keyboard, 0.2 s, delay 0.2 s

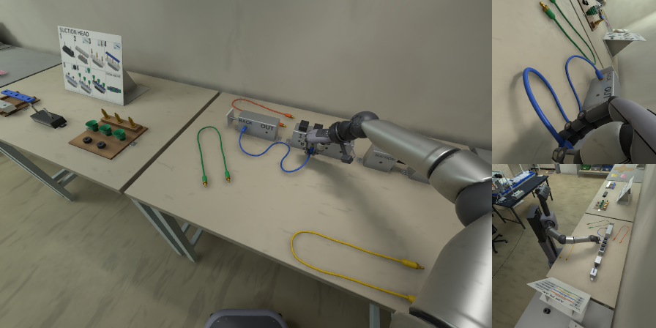R 224 483 481, 4 98 21, -89 -6 46, 9, tips 13 26 105, 19 45 105, 5 49 106, -9 36 48. Base. Head 0 49. Camera 1384, 0 75 66, 100 0 0

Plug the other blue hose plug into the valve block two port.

> d1 f3 w3 x9
